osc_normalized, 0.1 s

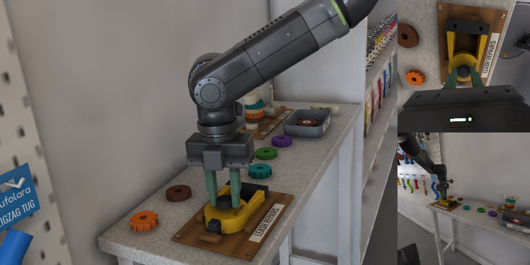R 430 307 54, 0 0 -100, -85 -53 0, 30. Base. Camera -70 715 416, 76 -56 -34, -62 -78 -11

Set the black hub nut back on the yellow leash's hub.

[-0.002, 0.002, -0.001, -0.001, -0.001, -0.328, 1.00, 0.000, 0.000, 0.000]
